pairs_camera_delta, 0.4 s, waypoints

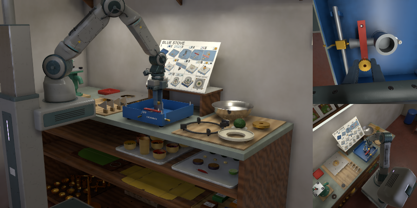R 7 -9 1783, 0 97 23, 64 -18 74, 24. Base. Camera 508, 0 -97 -23

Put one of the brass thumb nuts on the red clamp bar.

position x=+5 y=+22 z=+1 rotation rx=-0.2 ry=-0.7 rz=+0.0 grip=-24 | base forward=+0 left=+0 turn_left=+0.0
